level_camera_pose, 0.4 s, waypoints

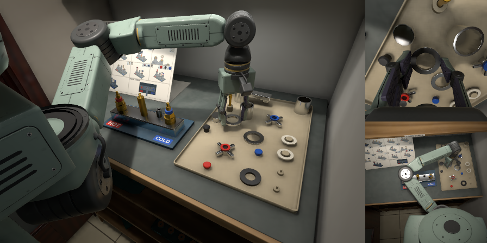R 122 358 499, 0 100 0, 99 0 12, 53. Base. Camera 403, -5 59 81, 100 9 0
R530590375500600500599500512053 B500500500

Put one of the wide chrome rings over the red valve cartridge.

R499571382500600500599500512047
